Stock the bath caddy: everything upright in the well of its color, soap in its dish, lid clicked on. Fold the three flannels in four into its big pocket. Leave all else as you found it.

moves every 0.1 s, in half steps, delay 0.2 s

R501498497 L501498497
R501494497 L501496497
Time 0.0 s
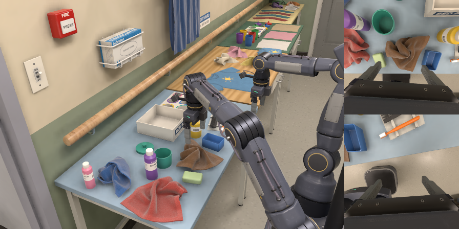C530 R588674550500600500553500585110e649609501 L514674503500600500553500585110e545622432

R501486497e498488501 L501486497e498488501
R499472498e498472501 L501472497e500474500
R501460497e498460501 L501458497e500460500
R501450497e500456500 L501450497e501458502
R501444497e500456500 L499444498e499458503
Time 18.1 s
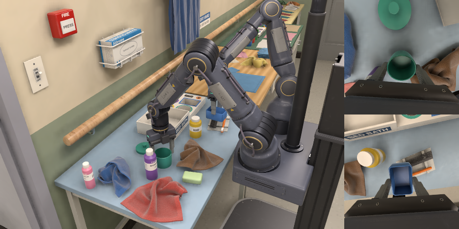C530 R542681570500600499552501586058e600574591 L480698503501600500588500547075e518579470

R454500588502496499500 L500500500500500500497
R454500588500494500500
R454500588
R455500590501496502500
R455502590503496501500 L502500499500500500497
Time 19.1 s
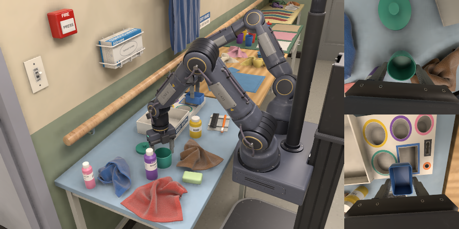C530 R518683615500600500545500589058e587590607 L480698503500600500588500547075e518579470

R491518521
R495512509501500502497
R499506503501500502497
R500502500501500502497
R502500499500500500497
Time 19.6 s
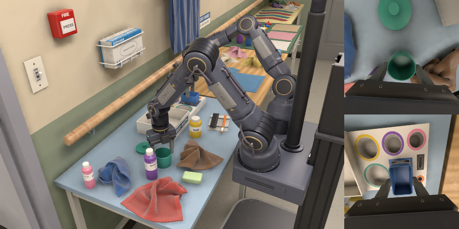C530 R514687623500600499544501590058e584594609 L480698503500600500588500547075e518579470

R502498499500500500497
R502498499500500500497
R502498499500500500497
R502498499500500500497
R501498497500500500497
R501498497500500500497
R502498499500500500497
R502498499500500500497
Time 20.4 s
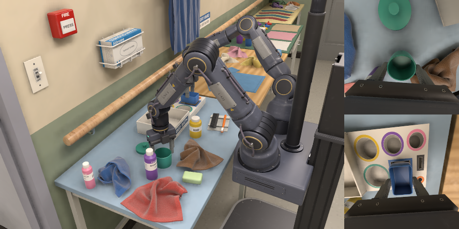C530 R514687623500600499544501590058e584594609 L480698503500600500588500547075e518579470

hold
R500498500500500500497
R501498497500500500497
R501498497500500500497
R501498497501500502497
R502498499501500502497
R502498499
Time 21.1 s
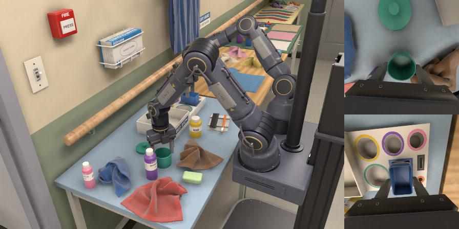C530 R514687622500600499544501590058e584594609 L480698503500600500588500547075e518579470

hold
R502500499502500499497
R502502499501500497497
R500506500501500497497
R501510502500500500497
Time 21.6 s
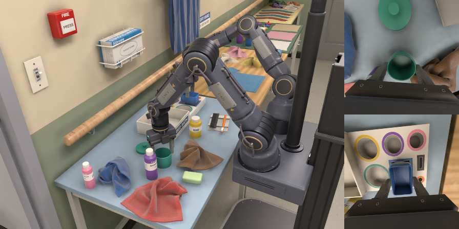C530 R514688622500600500544500590058e583594609 L480698503500600500588500547075e518579470

R503514501500500500497
R503516501
R502518499
R502518499
R502520499500500500497
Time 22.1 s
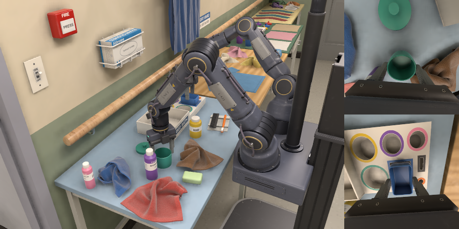C530 R514691623501600500544500590058e582596610 L480698503500600500588500547075e518579470

R502520499500500500497
R502518499500500500497
R502514499500500500497
R502510499501500502497
R502508499501500502497
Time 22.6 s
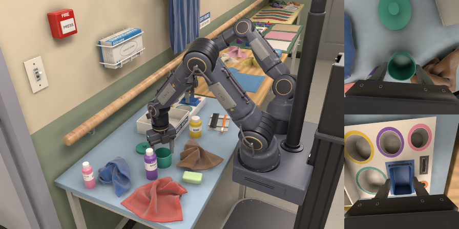C530 R514697623501600500544500590058e580598610 L480698503500600500588500547075e518579470

hold
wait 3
R500500500500500500514
hold
hold
hold
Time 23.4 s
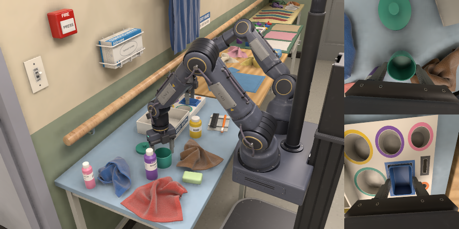C530 R514698623500600500544500590058e580598611 L480698503500600500588500547075e518579470

hold
hold
hold
hold
R501490497
R503482497
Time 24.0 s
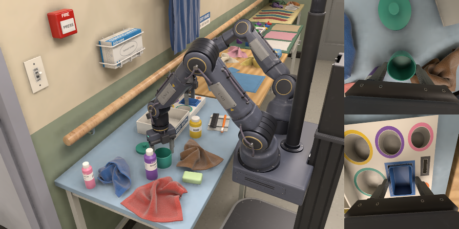C530 R514698623500600500544500590072e580599611 L480698503500600500588500547075e518579470

R502468495
R503458490
R502450478
R504454462500498500497e514478486
R505460439e512476482
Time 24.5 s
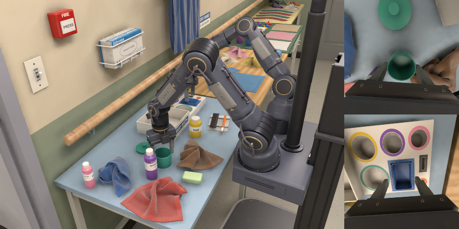C530 R514690621500600500544500590072e583594608 L480698503500600500588500547075e518579470

R507468422500498500500
R506474409500496500500
R506478403499496498497
R507478400499496498500
R507480402500496500497
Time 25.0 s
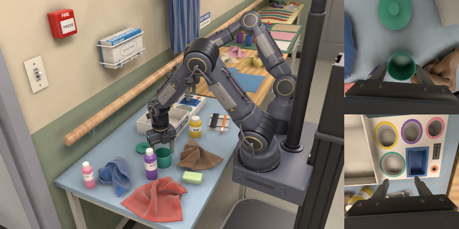C530 R515682601500600500542500591068e585587601 L480698503500600500588500547075e518579470

R509480399
R507480402500496500500
R506482398
R507486400
R508494408498498501500
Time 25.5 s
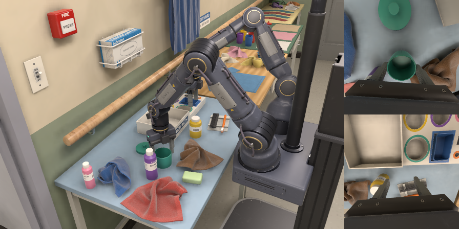C530 R516677575500600501539499592065e584582592 L480698503500600500588500547075e518579470

R507502417 L502500499498500501497
R503506434 L502500499498500501497
R504506451
R504502477
R503500490
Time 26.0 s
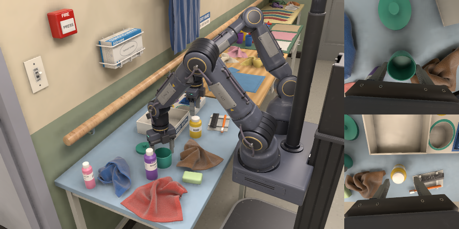C530 R517677556500600500538500593065e580580585 L480698503500600500588500547075e518579470

hold
L502500499500500500497
L502500499500500500497
hold
hold
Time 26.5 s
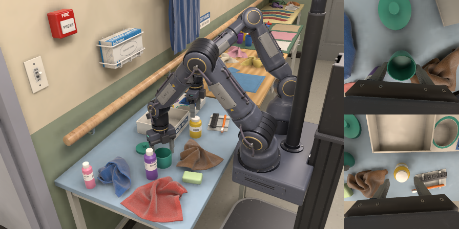C530 R517677554500600500538500593065e579580584 L480698503501600500588500547075e518579470

hold
R503500501
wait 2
R503498501
hold
L502500499500500500497
R502502499500500500497 L502500499500500500497
R502506499
R503510501e492508507 L502500499500500500497
R503516501
R502524499500498500497 L502500499500500500497
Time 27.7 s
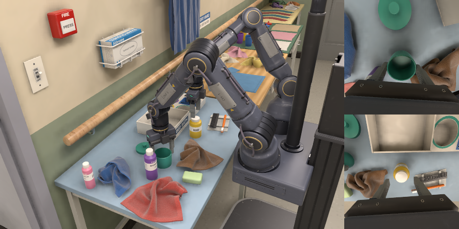C530 R518678555500600500538500593063e579581585 L480698503501600500588500547075e518579470

R502528499
R502524499500500500497
R502520499 L501500502500500500497
R503514501 L501500502500500500497
R503508501
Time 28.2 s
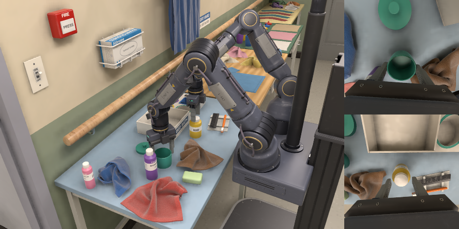C530 R518684555500600500537500593056e575583585 L480698503501600500588500547075e518579470

L502500499
hold
R502498499500500500497
hold
L502500499501500502497
L502500499501500502497
hold
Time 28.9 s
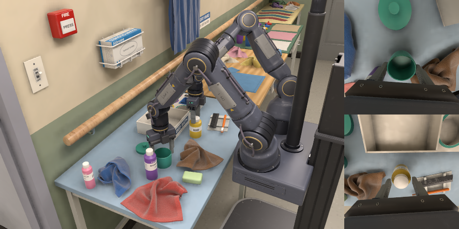C530 R518686555501600500537500593056e575584585 L480698503501600500588500547075e518579470

hold
hold
hold
R502500499500500500495
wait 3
R503498501501500502495
hold
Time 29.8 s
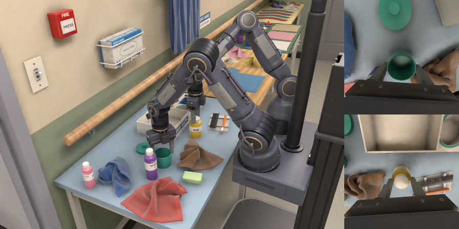C530 R518686555501600500537500593048e575584585 L480698503500600500588500547075e518579470

R502498499500500500495
hold
R502498499500500500495
hold
R503498501500500500495
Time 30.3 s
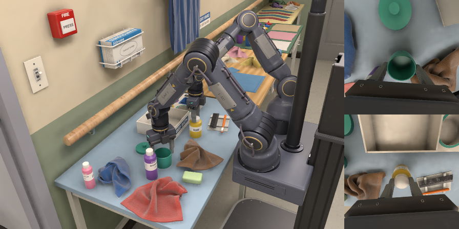C530 R518686555500600500537500593039e575583585 L480698503500600500588500547075e518579470

hold
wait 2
R502490499
R502480499
R502464499
R503452501
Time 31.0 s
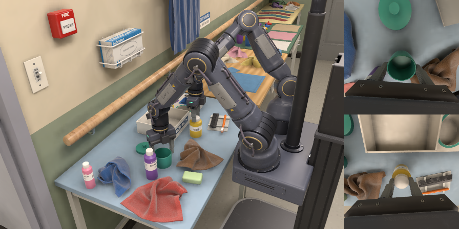C530 R518684555500600500537500593038e576583585 L480698503500600500588500547075e518579470

R500440506
R497436514
R491444532
R485452547
R477462566
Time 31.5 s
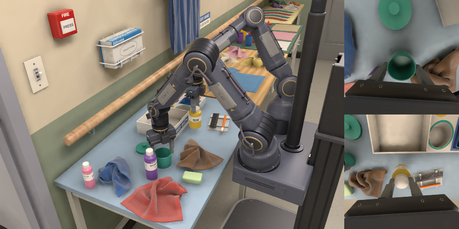C530 R517671558500600500537500593038e582579586 L480698503500600500588500547075e518579470

R470470579
R462480587
R458486586
R451492585
R447496582
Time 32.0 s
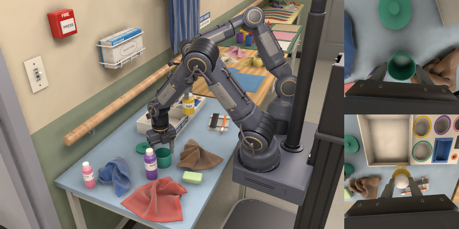C530 R508664578501600500537500593038e582582591 L480698503500600500588500547075e518579470

R443502577e455546523
R441502578
R440504576
R442504574
R450512562
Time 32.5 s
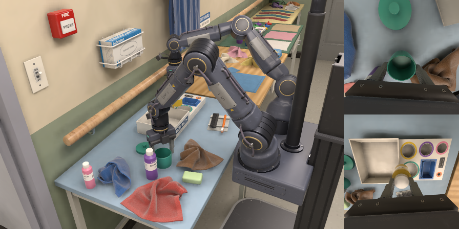C530 R493664599501600500537500593038e570594596 L480698503500600500588500547075e518579470

R461520548
R474528532
R484532519
R492530507
R497524503
